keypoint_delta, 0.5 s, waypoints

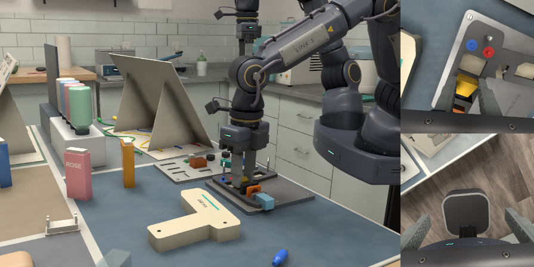R 141 94 1220, 0 100 0, -5 0 100, 110. L 96 303 765, 0 100 0, 69 0 72, 29. Base. Camera 1195, 0 26 97, 100 -2 0

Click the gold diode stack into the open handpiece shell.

R500500501 L500512500480500479521500521 B500500500
